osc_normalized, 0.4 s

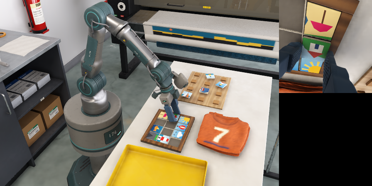R 509 120 32, 27 18 -95, -25 96 11, 46. Base. Camera 1067 -803 915, -53 62 -58, 78 63 -4

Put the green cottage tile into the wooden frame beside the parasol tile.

[0.006, 0.001, -0.009, -0.002, 0.002, 0.014, -0.36, 0.000, 0.000, 0.000]
